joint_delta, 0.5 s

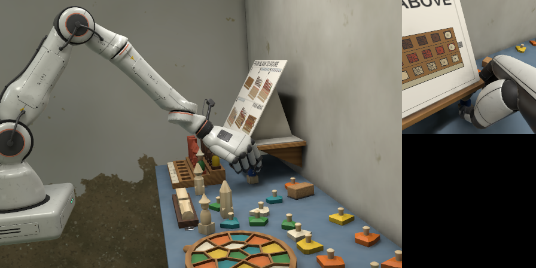R joints -18 29 109 -103 25 159, 755 173 55, 41 38 -83, 67 -74 0, 9, tips 21 45 176, 22 88 178, 9 62 92, -14 59 81, -31 59 74. Torso joints 461. Base. Camera 436 -1289 433, 11 98 -17, 99 -12 -8

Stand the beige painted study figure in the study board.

R486439579553600498491t502512496i502488496m500501497r499503498l500501499
